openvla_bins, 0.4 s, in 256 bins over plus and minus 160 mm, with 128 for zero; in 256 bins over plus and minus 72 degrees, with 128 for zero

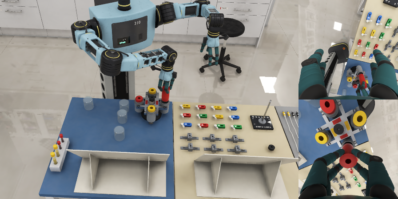R 89 -59 1568, -1 73 68, 44 -61 66, 14, tips 19 -16 131, 19 15 131, -19 18 131, -19 -17 131. L 330 -238 1613, -2 73 68, 21 67 -71, 112, tips 19 66 131, 19 -66 131, -19 -66 131, -19 66 131. Base. Camera 1226, 2 -73 -68

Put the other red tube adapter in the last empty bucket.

127 139 139 129 128 128 1 128 128 128 128 128 128 128 128 128 128 128 128 128 128 128 128 128 128 255 128 128 128 128 128 128 128 128 128 128 128 128 128 128 128
